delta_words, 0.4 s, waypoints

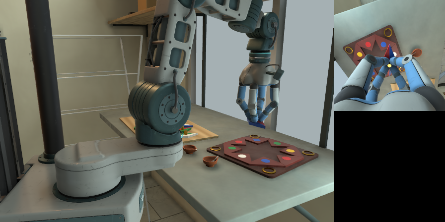R 268 211 800, 0 100 0, -84 0 54, 9, tips 0 -14 157, 14 0 158, 0 15 158, -14 0 157. Base. Camera 368, 0 23 97, 100 2 0

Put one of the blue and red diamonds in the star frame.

R right 36 down 69 away 14 tipaway 0 close 9t500505498i492499496m500492496r507499497
